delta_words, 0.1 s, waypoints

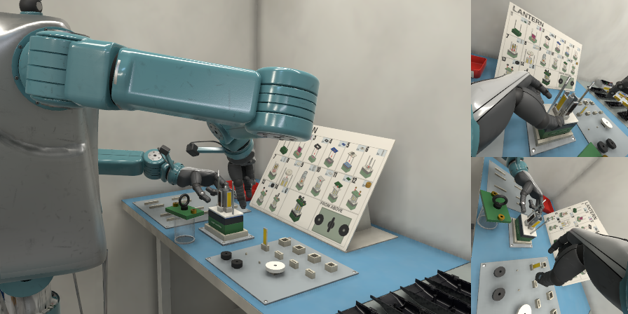R 24 311 1004, 14 99 2, 23 -5 97, 33, tips 15 16 125, 15 84 125, 6 44 74. L -46 364 1187, 48 41 -78, -86 2 -52, 31, tips 15 -15 125, 15 -77 126, 6 -43 74. Base. Camera 455, 0 21 98, 100 -1 0

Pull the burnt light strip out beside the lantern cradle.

R left 20 up 30 away 30 tipnear 1 ccw 13 tipright 2 close 17t500511500i500484500m500500500 L right 4 down 8 near 8 tipaway 6 tipleft 3 close 8t500497499i500506500m500500501 B500500500
